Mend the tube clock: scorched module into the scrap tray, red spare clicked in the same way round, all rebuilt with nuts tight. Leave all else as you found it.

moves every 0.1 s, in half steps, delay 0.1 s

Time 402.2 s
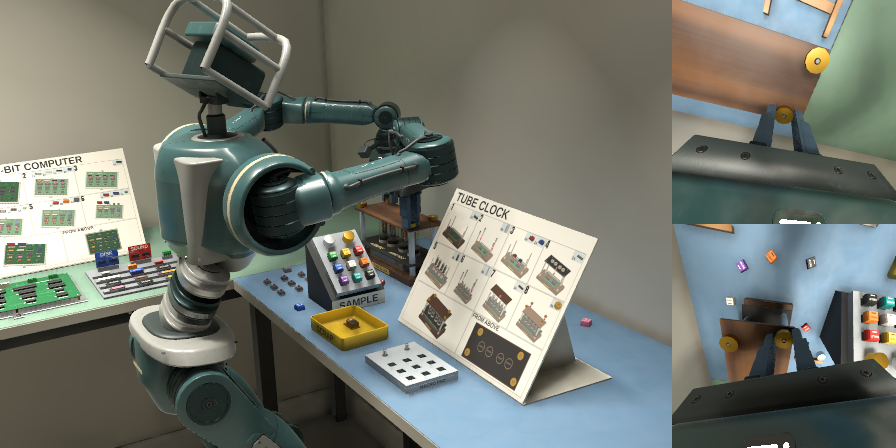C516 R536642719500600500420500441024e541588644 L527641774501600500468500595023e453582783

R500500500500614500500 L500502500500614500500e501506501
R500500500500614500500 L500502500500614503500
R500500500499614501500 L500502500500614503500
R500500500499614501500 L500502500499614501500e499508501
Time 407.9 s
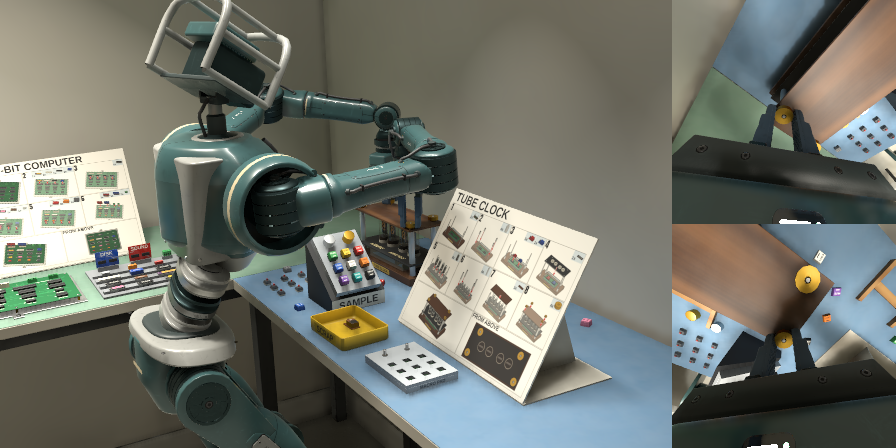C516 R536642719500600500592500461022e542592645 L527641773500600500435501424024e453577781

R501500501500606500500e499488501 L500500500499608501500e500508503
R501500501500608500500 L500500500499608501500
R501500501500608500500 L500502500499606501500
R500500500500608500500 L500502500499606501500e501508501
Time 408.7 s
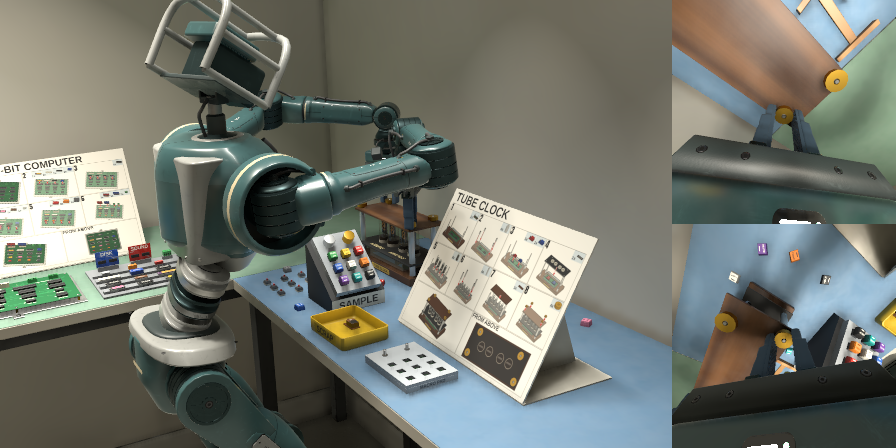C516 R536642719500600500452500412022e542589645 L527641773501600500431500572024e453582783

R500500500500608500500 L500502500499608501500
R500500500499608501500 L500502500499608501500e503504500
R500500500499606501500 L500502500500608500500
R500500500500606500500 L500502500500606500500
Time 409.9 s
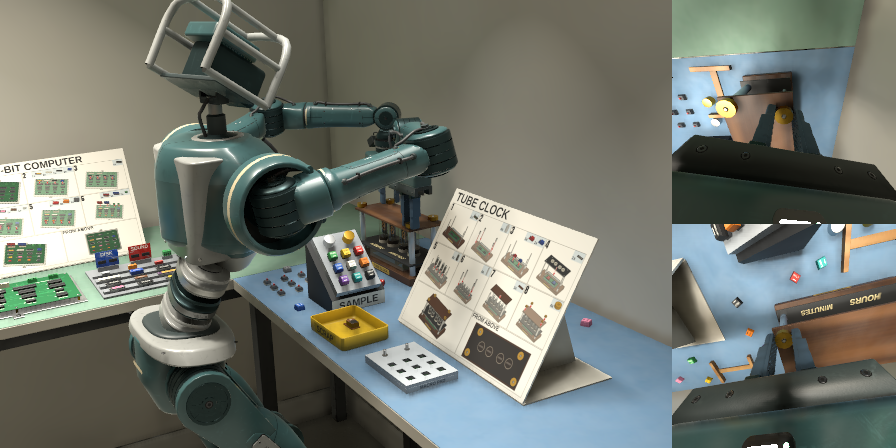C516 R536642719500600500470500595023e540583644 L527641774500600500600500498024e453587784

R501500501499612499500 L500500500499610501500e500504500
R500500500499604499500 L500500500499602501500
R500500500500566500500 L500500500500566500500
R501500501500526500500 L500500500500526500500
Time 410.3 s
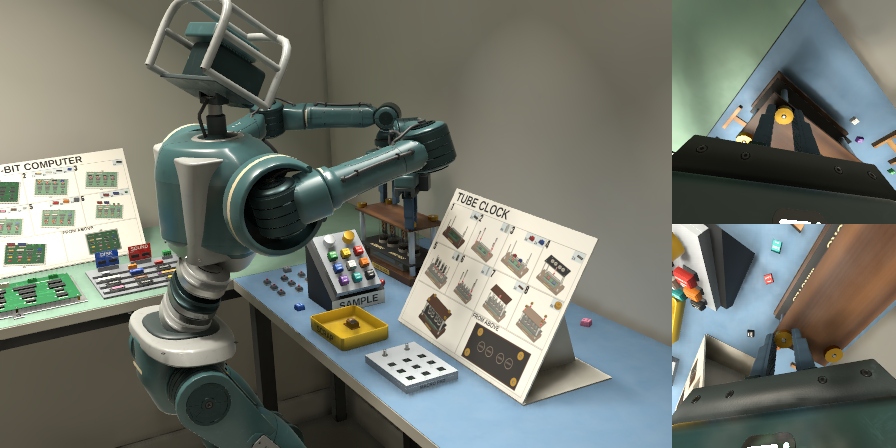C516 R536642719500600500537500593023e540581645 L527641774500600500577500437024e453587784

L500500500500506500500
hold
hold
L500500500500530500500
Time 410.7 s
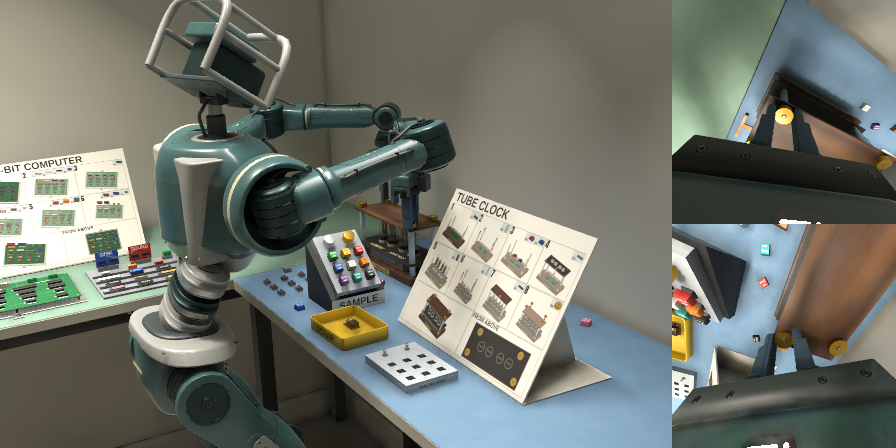C516 R536642719500600500546500589023e540581645 L527641774500600500569500428023e453588784

L500500500500556500500
L500500500500544500500
hold
hold
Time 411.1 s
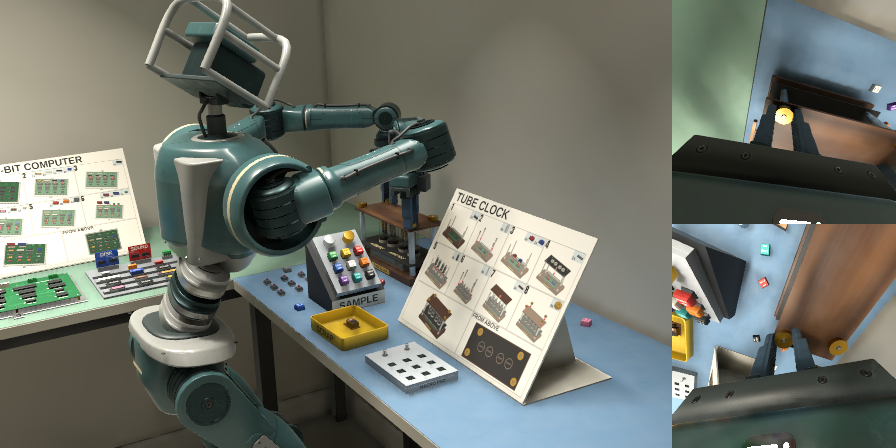C516 R536642719500600500546500589023e540581645 L527641774500600501550500413023e453589784

hold
R500500500500502500515 L500500500500504500515
hold
hold
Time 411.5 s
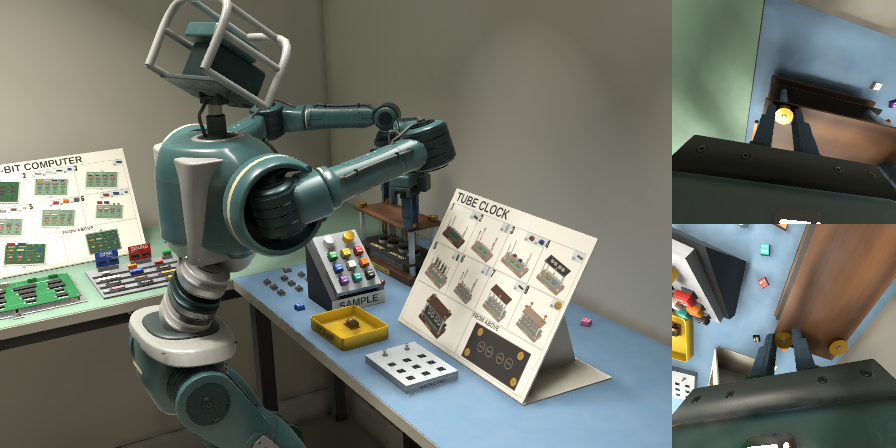C516 R536642719500600500547500588031e540581645 L527641774500600501548500412032e453589784

R500500500
R500490500 L500490500e499488499
R500476500 L500470500
R501460496 L489450503
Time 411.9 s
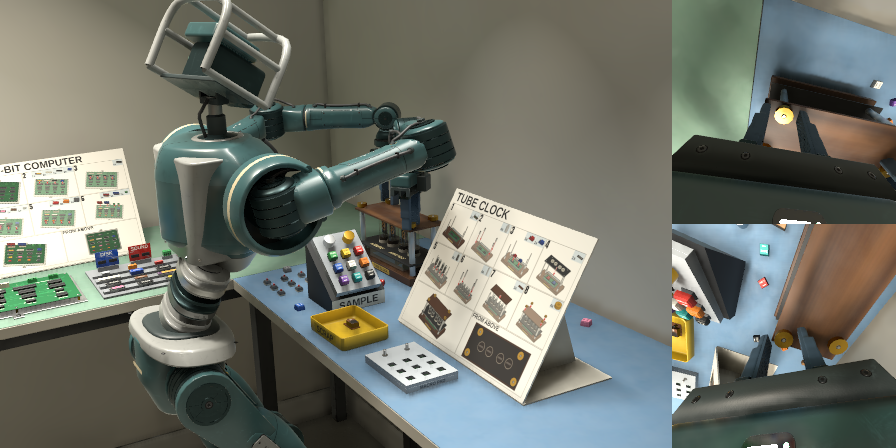C516 R536642719500600500547500588038e540581645 L527641774500600501547500412038e453588784

R504450484 L469444505
R509444475 L448442512
R510444468 L431448515
R513446465 L425452515499500501500
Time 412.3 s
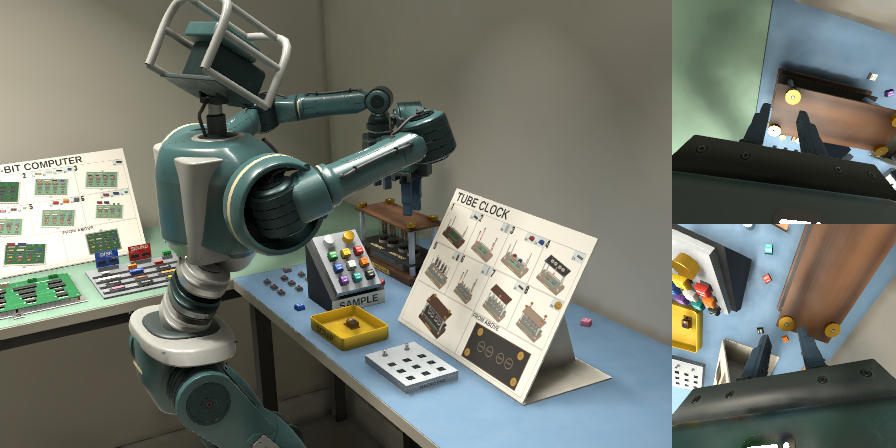C516 R537632716500600500547500588038e540576642 L521630775501600501547500412038e447583786

R513450465 L425454515e432482517
R512458466 L433460512e439486512
R510466470 L448470510
R506480480 L467482507
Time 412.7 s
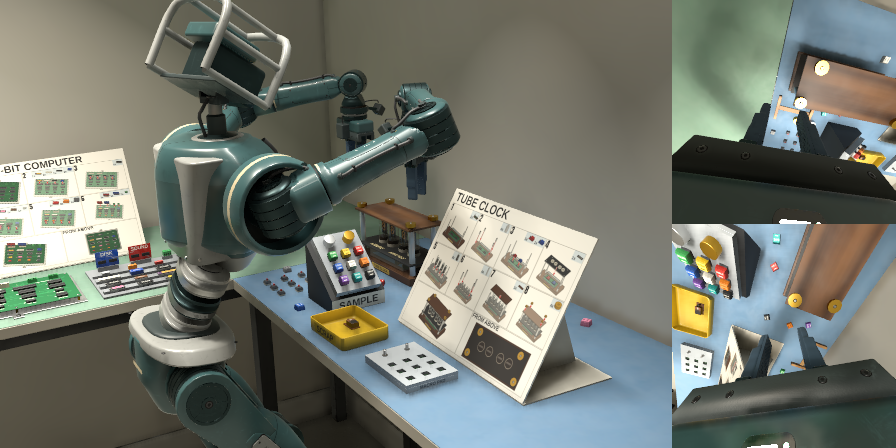C516 R540620708500600500547500588038e540570633 L504619778500600500547500412038e431580790

R503492492 L487492504
R501498499
hold
hold
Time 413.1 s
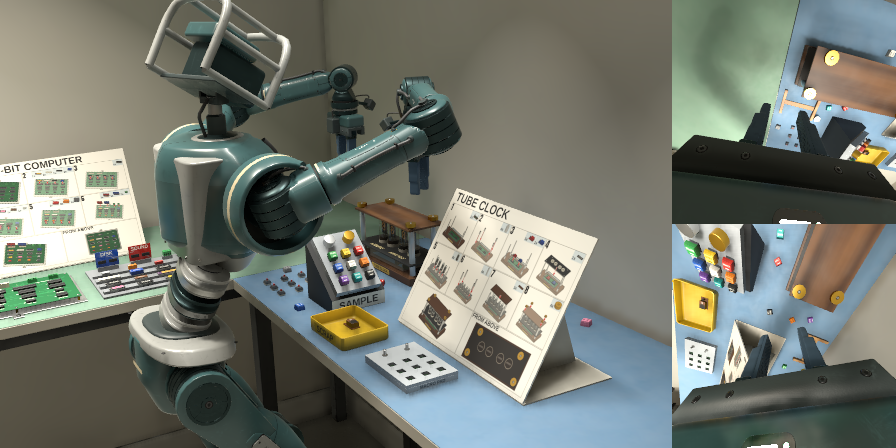C516 R540618706500600500547500588038e540570632 L501618779500600500547500412038e429580791

hold
hold
hold
hold
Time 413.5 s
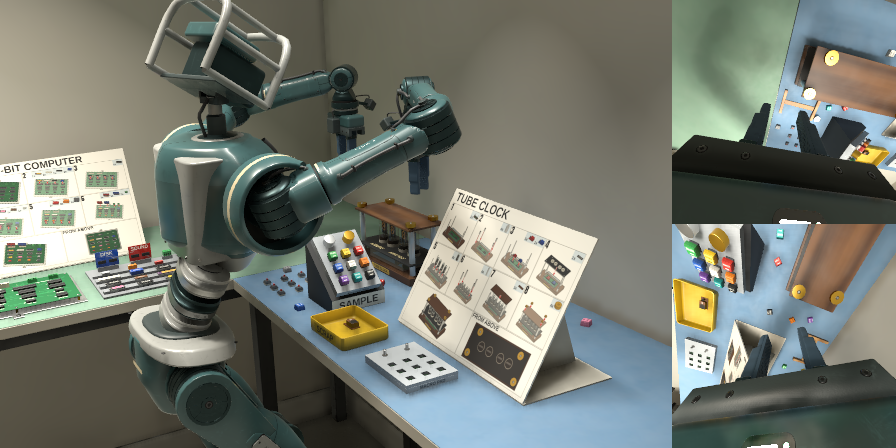C516 R540618706500600500547500588038e540570632 L501618779500600500547500412038e429580791

hold
hold
hold
hold
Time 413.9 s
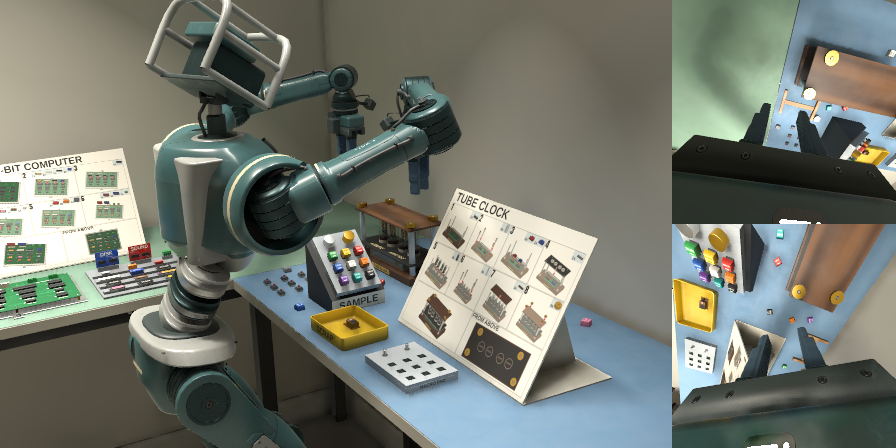C516 R540619706500600500547500588038e540570632 L501618779500600500547500412038e429580791

done
